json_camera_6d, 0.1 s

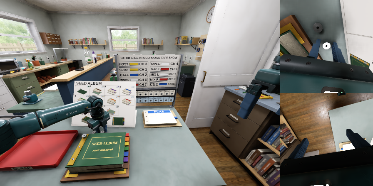R 352 57 275, 0 90 43, -100 2 -4, 110. L -224 235 580, 1 90 44, 54 -37 76, 34. Base. Camera 474, 0 -90 -43
{"right": {"position": [0.352, 0.057, 0.275], "rotation": [0.043, 0.429, -0.902, -0.999, 0.019, -0.039], "gripper": 0.110}, "left": {"position": [-0.224, 0.235, 0.580], "rotation": [-0.843, -0.229, 0.487, 0.538, -0.374, 0.756], "gripper": 0.034}, "base": [0.000, 0.000, 0.000]}

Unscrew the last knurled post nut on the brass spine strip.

{"right": {"position": [0.352, 0.057, 0.275], "rotation": [0.043, 0.429, -0.902, -0.999, 0.019, -0.039], "gripper": 0.110}, "left": {"position": [-0.224, 0.213, 0.570], "rotation": [-0.688, -0.310, 0.656, 0.726, -0.307, 0.615], "gripper": 0.034}, "base": [0.000, 0.000, 0.000]}
